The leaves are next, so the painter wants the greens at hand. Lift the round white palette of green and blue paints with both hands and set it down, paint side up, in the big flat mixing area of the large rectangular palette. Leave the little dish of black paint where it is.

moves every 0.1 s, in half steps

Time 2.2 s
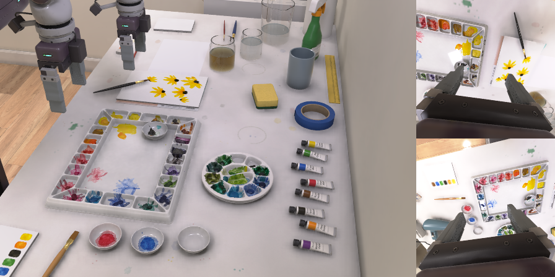C538 R430631450500600500517500598094e383527472 L451654531501600500518500598094e415541552

R499498502 L499498502
R502498501 L502496500500504498500
R508498500500500498500 L507494496499510496500
R516498500501500494500 L514492490497516495500
R524500498501500494497 L519488487496522493497
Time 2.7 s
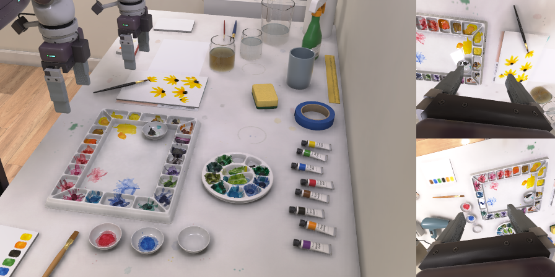C538 R433631450503600500518499598091e384527472 L454653529503600498527501596091e414541552

R530500497500500492500 L525486486498528490500
R534498498500500492496 L531484482497532488496
R534500498500500492500 L531486482497532488500
R534500498500500490495 L531486482499534488495
R534500498500500490500 L530486480499534488500
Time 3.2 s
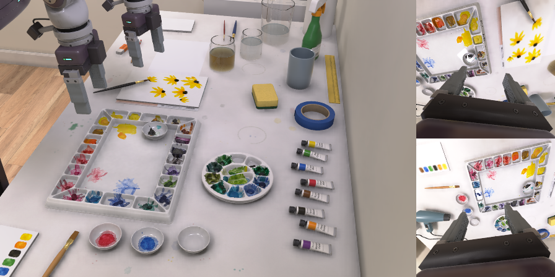C538 R442632449511599501517498598082e387530470 L462649524513599494555498583082e414541551

R534498498500500490496 L530484480499532486496
R536500497500498490500 L533486482501532485500
R536500497500498492495 L533486482501532485495
R536500495500500492500 L532488480501532485500
R534500498500500490496 L531488482503532487496
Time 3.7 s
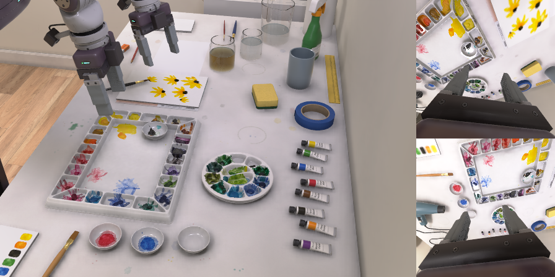C538 R453632448518598501516496599069e391533469 L472646518523597490577488563069e415542550

R534500498500500490500 L531488482503532485500
R534500498500500490495 L530488480503532485495
R534500498502500491500 L530488480504532485500
R536500497500500490496 L531490482506532484496
R536500497500500490500 L531490482506532484500
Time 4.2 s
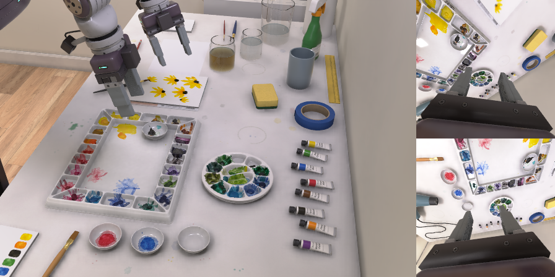C538 R463633447527596501516494599060e395537468 L481643513533593486590474535060e416544549

R534500498500500490495 L531490482504530485495
R534500498500500490500 L531488482506530482500
R534500498500500492496 L529490483508530482496
R534500498500500492500 L529492483508530484500
R534500498500500490495 L529492483508530484495
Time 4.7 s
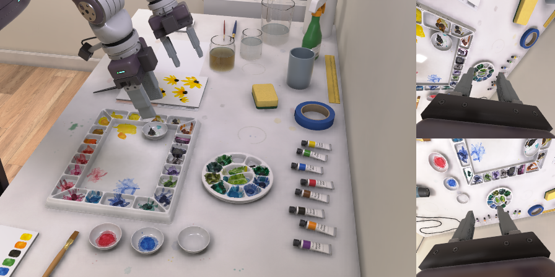C538 R473634445534594502515493599046e399542467 L490641507542589482591458506046e418547547

R536500497500500490500 L529490483508530482500
R536500497500498490496 L529490483508530482496
R534500498502498489500 L527492485510528481500
R534500498502500489496 L527494485512528481496
R534500498500500490500 L527492483512528481500
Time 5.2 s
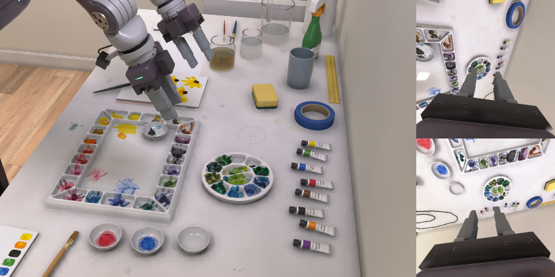C538 R484634444543590502514491599038e403547466 L498640502551583477580445476038e420551546

R534500498499500488495 L527492483512528481495
R534500498499500488500 L525492486512526481500
R534500498500500490495 L525494486514526480495
R534500498500500490500 L525494486514526480500
R536500497501500487496 L523494486514526480496
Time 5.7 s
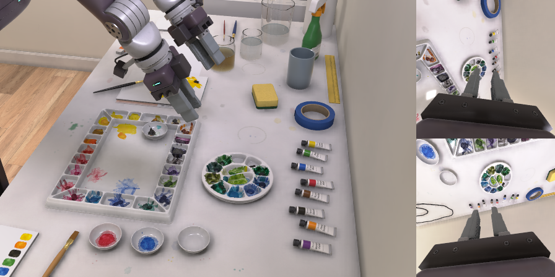C538 R494635443551586503513490599024e406553465 L505638497559576474559437450024e421556544

R536498497501500487500 L524492488514524480500
R534500498499500488500 L524494488516524480500
R534500498499500488500 L522494489516524480500
R534498498499500488500 L519494487516524480500
R534498498501500487500 L521492487517524477500
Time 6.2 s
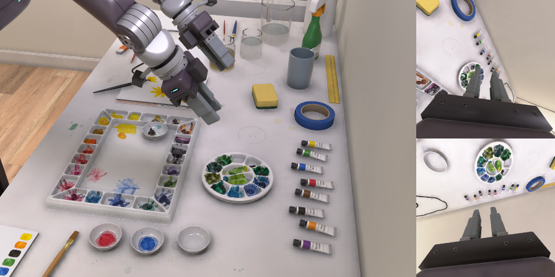C538 R505635442560580503511488599024e410561464 L512637493566569470533437429024e423562543

R533498498501500487500 L520494489517522477500
R531498499499500486500 L518494491518522479500
R529498499499500486500 L518494489518522479500
R529500499501500487500 L517494492517520477500
R531498499502500489500 L515496492519520477500
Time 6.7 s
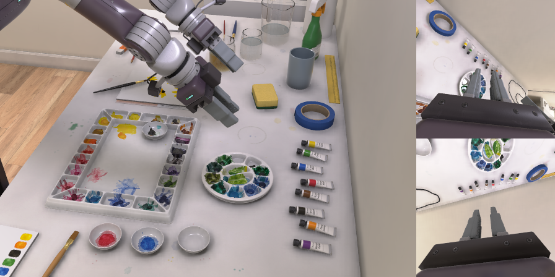C538 R514636441569573503510486599024e412569463 L518636490573560467505448415024e423570543

R528498497500500492500 L516494490518518479500
R524498498 L516496490515514484500
R516498500 L520496489508508490500
R511498502 L521496487503504495500
R505496503 L515498492
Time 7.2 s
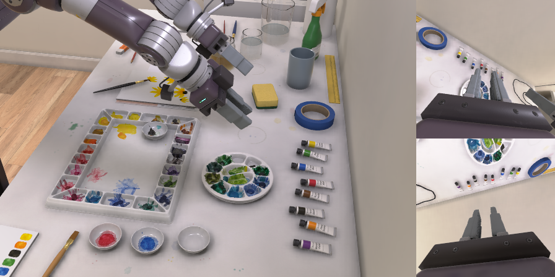C538 R520636440570571503509486599024e415577462 L524636486576556466492457410024e425576541

L504498499
R497496503
hold
hold
hold
hold
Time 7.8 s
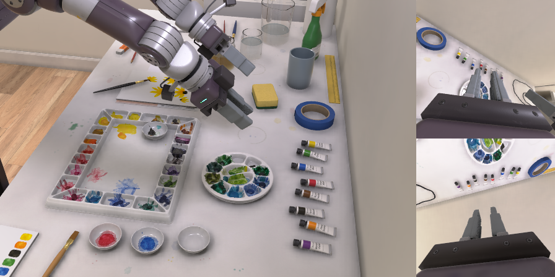C538 R520636440571571503509486599024e416578462 L524636485576556466492456410024e426577540

R495494505
R493494506
hold
hold
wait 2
R497504505e500514500 L495504503e500510500
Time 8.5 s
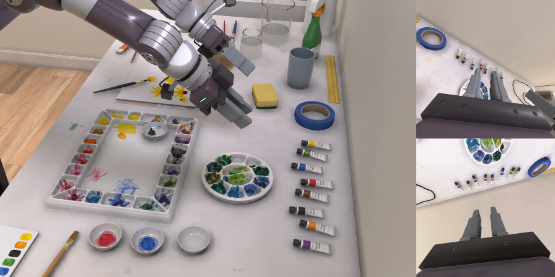C538 R519636440571571503509486599024e415577462 L525636485576556466492456410024e426577540

R497514505e500524500 L495514503e500520500
R497524503e502532500 L495524505e500530500
R497532503e500542500 L495534505e502536501
R497542503e500550500 L495544503e500546500
R497548503e502556500 L497550503e500556500
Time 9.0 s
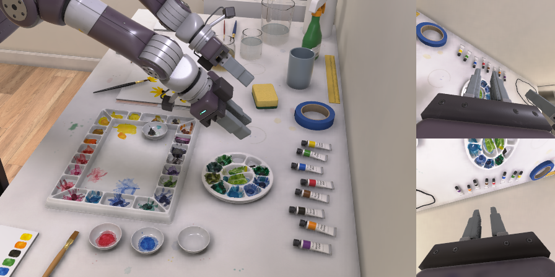C538 R520644440571571503509486599024e415586462 L524644485576556466492456410024e426586540

R495552503e502558500 L495552503e500558500
R497546503e502554500 L495546503e500552500
R497542503e502550500 L495542503e500546500
R497536503e502544500 L497536505e502542500
R497530503e502538500 L497530505e500536500
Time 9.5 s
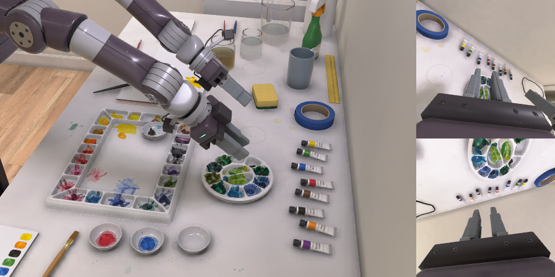C538 R519658440571571503509486599024e415599462 L524658485576556466492456410024e426599540

R497530503e502538500 L495530503e500534500
R497528503e500538500 L495528503e500534500
R497530503e500540500 L495532503e500536500
R497532503e500540500 L495532505e500536500
R497532503e502540500 L495532503e500536500
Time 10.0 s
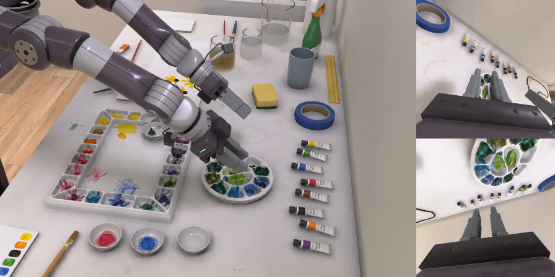C538 R520667440571571503509486599024e416608462 L524667485576556466492456410024e426608540

R497530503e500538500 L497532503e500538502
R497530503e500538500 L497530503e500536500
R497530503e500538500 L495530505e500534500
R497530503e500538500 L495532503e500536502
R496532501e500540500 L497532503e500536502
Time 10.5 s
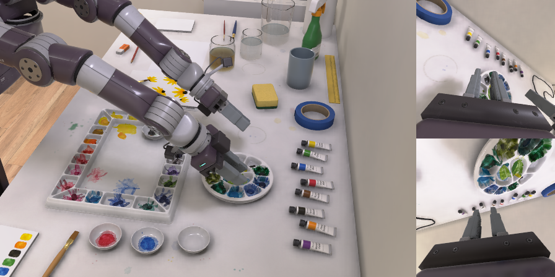C538 R519676440571571503509486599024e416617462 L524676485576555466492456410024e426618540

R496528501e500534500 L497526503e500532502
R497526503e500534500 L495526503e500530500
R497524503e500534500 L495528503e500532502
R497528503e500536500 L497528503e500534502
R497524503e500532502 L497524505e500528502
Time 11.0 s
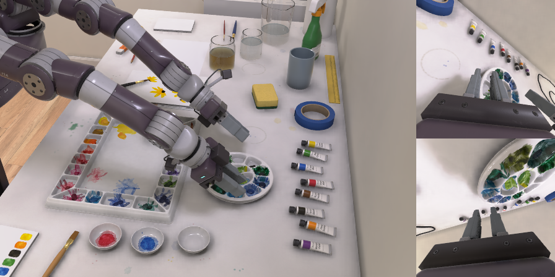C538 R519684440571571503509486599024e415626462 L524685485576556466492456410024e426626540

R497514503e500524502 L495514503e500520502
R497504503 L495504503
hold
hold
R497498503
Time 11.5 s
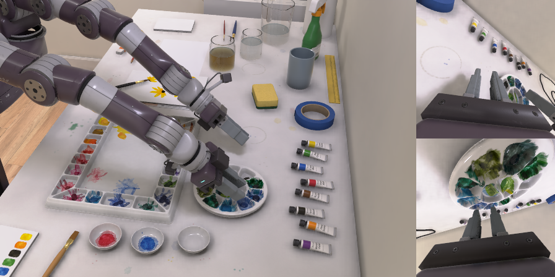C538 R519687440571571503509486599024e415628462 L524687485576555466492456410024e426628540

hold
R494496501
R489488498500506502500 L493490506
R484478494501512504500 L490480509
R475470492502518508500 L488468511502502500500
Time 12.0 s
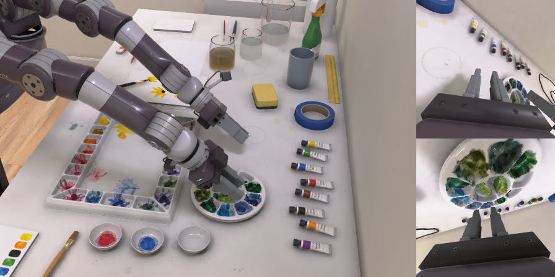C538 R518685439570572501514485598024e415624463 L524685486576555466492456410024e425626541

R466466488502524510500 L485464514504504501500
R463470482502528510500 L481460517505504503500
R460476481504532509500 L478456518505504503500
R460486481502534510500 L473460523505506503500
R460498481502534508500 L470470528505508505500
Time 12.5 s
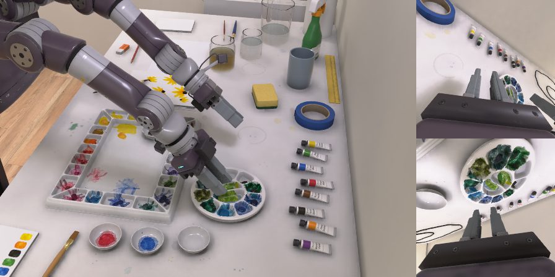C538 R509678434562577486541484590024e412609465 L519674490573558465488460409024e423611544

R465508482501534506500 L466488529508508506500
R470518485499534506500 L466508529510508506500
R476520487499528504500 L472522521507508504500
R482522492499520502500 L483526514505506503500
R486524495498512500500 L488522509
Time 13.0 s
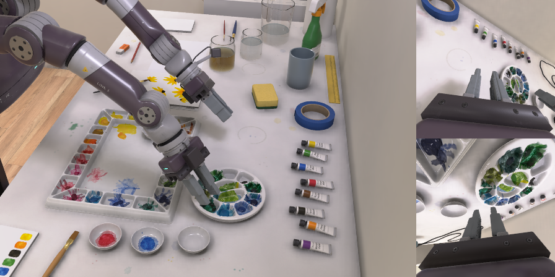C538 R501683430552580471564486576024e411608467 L513676495568563464483465408024e422604547

R489524498 L491516506
R492516500 L495508503
R496508499 L497504503
R498502500
hold
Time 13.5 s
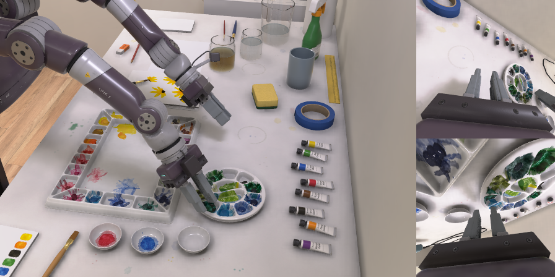C538 R500688429552580469565486575024e412610467 L512679496568564464483466408024e421606547

hold
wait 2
L495498503
R498496500
L495496503
hold
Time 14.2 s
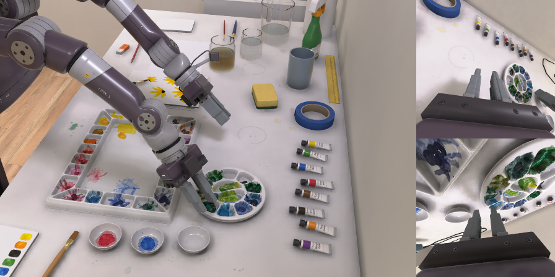C538 R500687429552580469565486575024e412610467 L512679496568564464483466408024e421606547

hold
L499498502
R499500502
R499504504
R497508505
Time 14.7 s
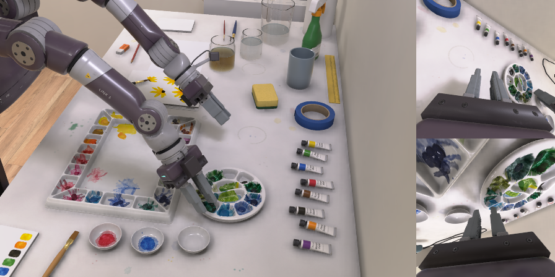C538 R500688430552580469565486575024e412610467 L512678496568564464483466408024e421606547

R497508505
R497508505
R497508505
R497508505
R499508504
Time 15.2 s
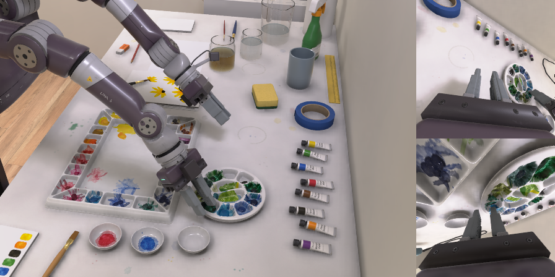C538 R500691430552580469565486575024e412612467 L512678496568564464483466408024e421606547

R499508502
R499510502
R499510502
R499508504
R499506504
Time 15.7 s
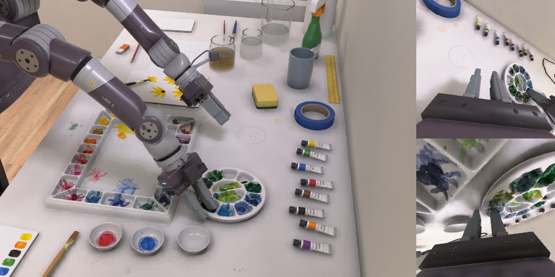C538 R500694431552580469565486575024e413614468 L512679496568564464483466408024e421606547

R499504502
R499502502500500500476
hold
hold
R498498500
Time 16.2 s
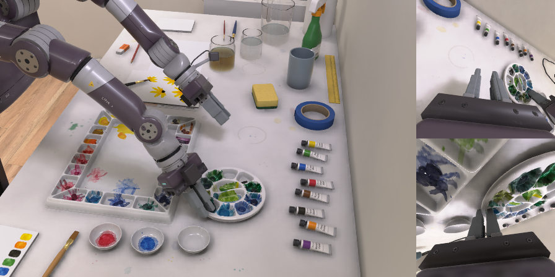C538 R500694431552580469565485574011e413614467 L512678496568564464483466408024e421606547

hold
hold
hold
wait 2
R503498505499494502500 L502496500
R510498508499486502500 L507494496
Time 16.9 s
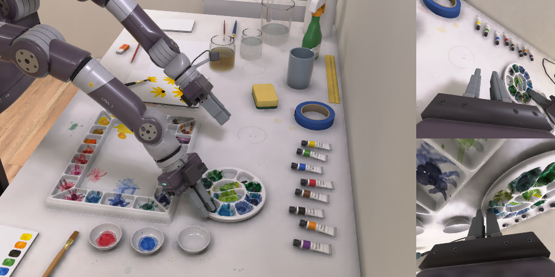C538 R501694431553580471564485575011e413614467 L512678496568564464483466408024e421605547

R516498515499480502500 L515492492
R520498522499474502500 L517498492
R522498530499468502500 L515510492
R521498536499466502500 L515518492
R519500543499464502500 L511524495
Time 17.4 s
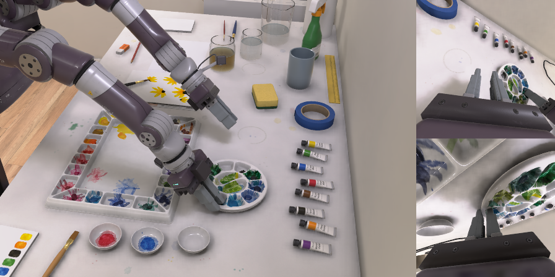C538 R507694437558580485544485588011e414616466 L517680493569563464483466407024e425609545

R516500550499464502500 L508526498
R510500549496468501500 L504522499
R506500542496474501500 L500516502
R502500533498482500500 L499510502
R500500525498486500500 L499508502
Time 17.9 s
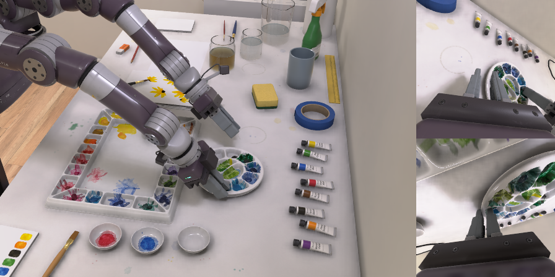C538 R510694447560580499522485596011e415619467 L519686493568564464483466407024e427615544

R498500519 L496504501
R497500513496494501500 L497502503
hold
hold
hold
hold
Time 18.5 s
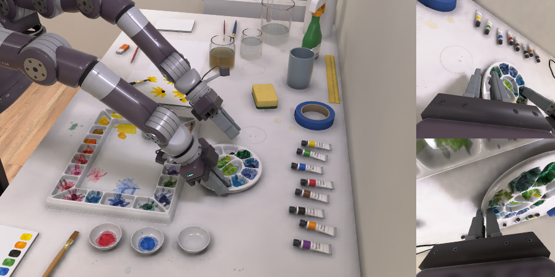C538 R511694450560580502517485597010e415619468 L519687493568564464483466408024e427616544

L494502499
L493506498
L493510498
L493510498500502500500
L493508498
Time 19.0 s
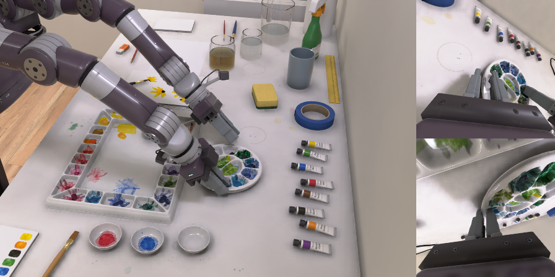C538 R511694450560580502517485597010e415619468 L518690491568564464483466408024e427617543

L495506497
L495508497
L496510499
L494508499
L494508499
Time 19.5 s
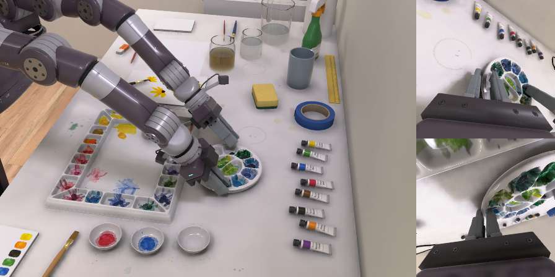C538 R511694450560580502518485597010e415619468 L518692490568564464483466408024e427620543

L496508499
L496508499
L496508499
L496510499500500498476
R499498502500500500500 L497498503500500500500
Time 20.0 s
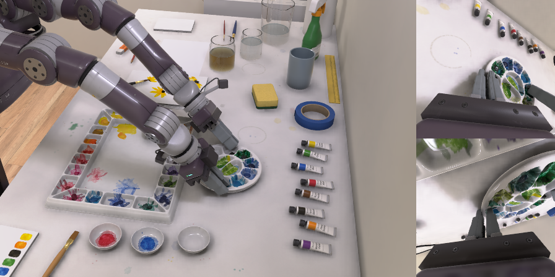C538 R511694450560580502518484597010e415619468 L518695489568564463482466408008e427623542

hold
hold
hold
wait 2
R496490501 L494488501
R497480503 L494478501
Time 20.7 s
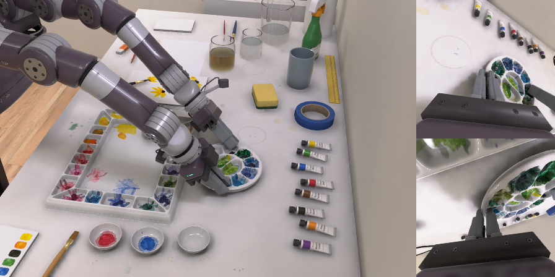C538 R511693450560580503518483597010e415619467 L518694489568564464483466408008e427622542

R499462502 L494460501
R497446503 L492444500
R488430503 L484428500
R480426503496498501500 L474422502500498500500
R470444503496496499500 L464440503500496498500
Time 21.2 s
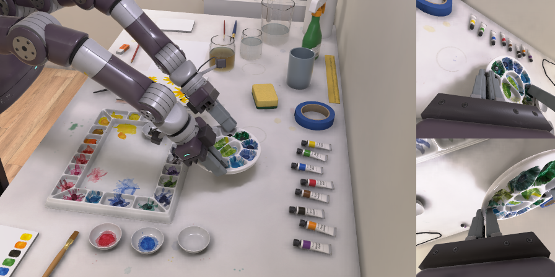C538 R508678450560580503517483597010e412608468 L515678490568564464484466407008e424609543

R464470503496496499500 L455466503500496498500
R464482505496494501500 L453480503
R462484505 L453482503498496500500e469472501
R448486504496494501500 L439484502498494500500
R432490506498492500500 L419486505500492500500
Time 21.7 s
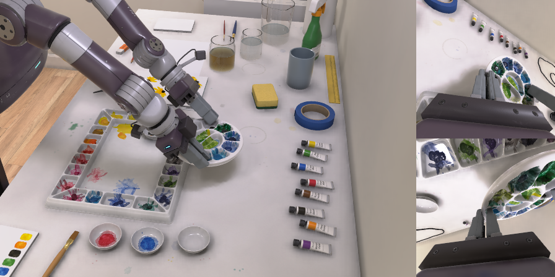C538 R497674450561579506512484598010e405597468 L502674490570564467488466407008e415600543

R421494507498492500500 L406490504500492498500
R417498508498492500500 L406498504500494498500
R419506507499492502500 L408504504500494500500
R421508507499492502500 L410506503500492502500
R421510507499492502500 L410508501500494500500
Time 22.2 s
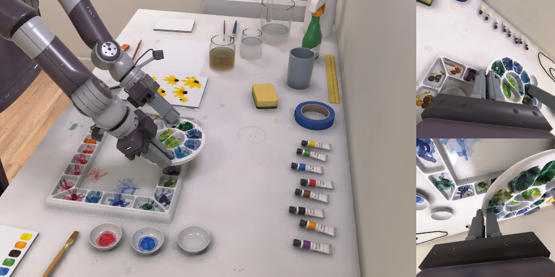C538 R476674451560579510505484599010e391589469 L477675491572564473495466406008e398596546

R420512509498492500500 L408510504500494500500
R422514509498492500500 L410512503500494500500
R424518508499492502500 L412516501498494500500
R432522508499492502500 L422520500500494500500
R445526509498494500500 L436524501500496500500
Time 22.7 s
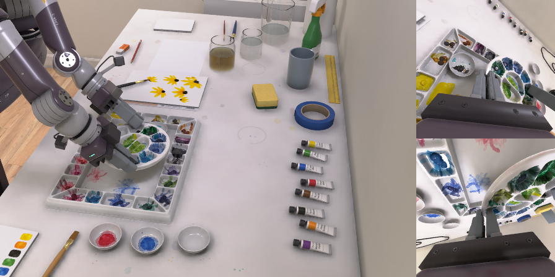C538 R456679452559579514498484599010e378587470 L455680492574564478502466406008e385595546

R463530509498496500500 L459528500
R481530507 L481528498500500500500
R493524506 L493522498
R495516505 L495514497
R496506507
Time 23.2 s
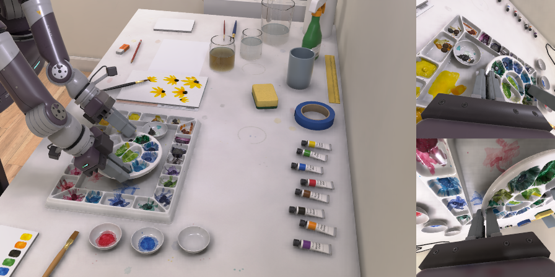C538 R453686452559580515497484599010e377591469 L451687492574564479503466406008e383599545

R498500507
hold
hold
hold
R499502504 L500498498
R499506504 L500502500
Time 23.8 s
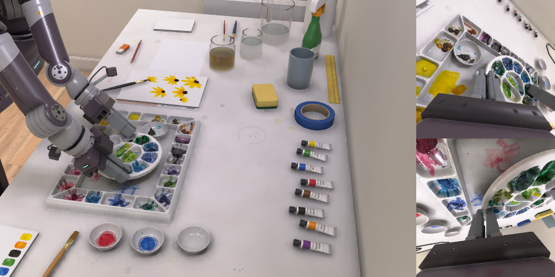C538 R453687452559579515497484599010e377592469 L451687492574564479503466406008e383599544

R501508504 L502504500
R500510502 L502504500
R500510502 L500506500
R498510500 L500506502
R499510502 L499506502
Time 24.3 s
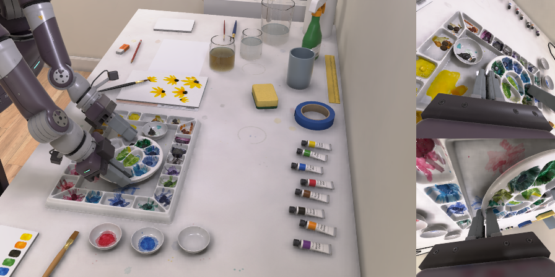C538 R453690452559579515497483599010e378594468 L452690492574564479502466406008e384601544

R499510502 L499506502
R498508500 L498506500
R498508500 L498506500
R499510502 L499506502
R499510502 L499506502
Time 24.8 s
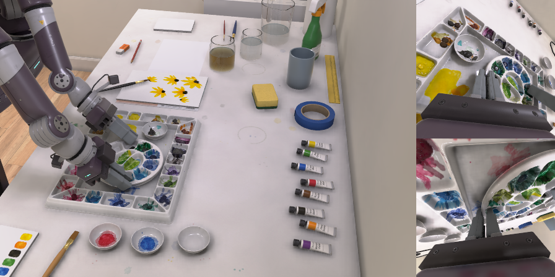C538 R453692452559579515497483599010e379596468 L452693492574564479503466406008e384603543

R498508500 L498506500
R499498502500500500500 L499496502
hold
hold
hold
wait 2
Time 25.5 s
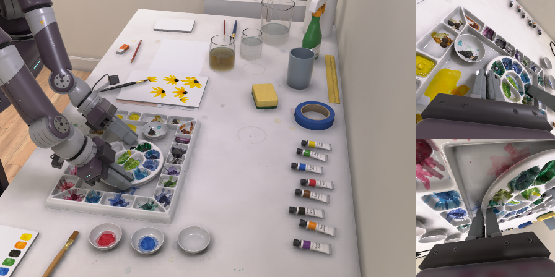C538 R453692452559579516497482598010e379597468 L452693492574564479503466406008e384604543

R498498500494500501510 L498496500500500500510
R498498500494500501509
hold
hold
R498494500 L499496504
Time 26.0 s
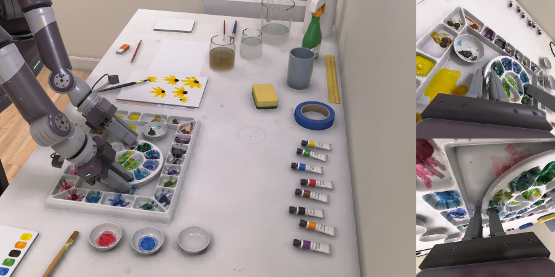C538 R453692452558580514497485599019e379596468 L452693492574564479503466406018e384603543

R498486500 L499490506
R500476498 L498478509
R501464496 L497466513
R500450492500500500519 L498454519500500500516
R499438488 L499440521
